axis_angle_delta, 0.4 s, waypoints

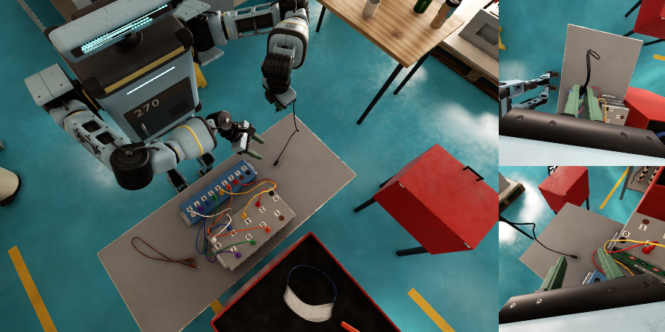R 422 196 246, 53 46 -71, 68 -73 2, 58. L 384 306 388, 0 18 -98, 100 -4 0, 11. Base. Camera 734 -132 1149, -29 26 -92, 63 77 2

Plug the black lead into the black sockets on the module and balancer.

right position: 0.0 0.0 0.1; rotation: 0.38 -0.93 0.03 0.1
left position: 1.3 -0.6 4.4; rotation: 0.30 -0.09 -0.95 26.5; gripper: 0.0
base: 0.0 0.0 0.0
